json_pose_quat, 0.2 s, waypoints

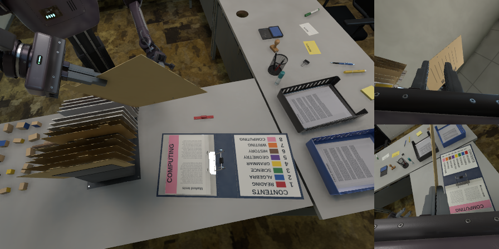R 639 26 1315, 30 75 -59, 78 -55 -30, 1. L 433 233 1025, 93 -20 32, -17 55 82, 26. Base. Camera 982 62 1616, -41 20 -89, 52 85 -5
{"right": {"position": [0.639, 0.026, 1.315], "rotation": [0.319, -0.819, -0.354, -0.320], "gripper": 0.001}, "left": {"position": [0.433, 0.233, 1.025], "rotation": [0.744, 0.342, 0.471, 0.328], "gripper": 0.026}, "base": [0.000, 0.000, 0.000]}

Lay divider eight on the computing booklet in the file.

{"right": {"position": [0.631, 0.090, 1.245], "rotation": [0.378, -0.840, -0.217, -0.324], "gripper": 0.000}, "left": {"position": [0.433, 0.234, 1.025], "rotation": [0.744, 0.343, 0.470, 0.328]}, "base": [0.000, 0.001, 0.000]}
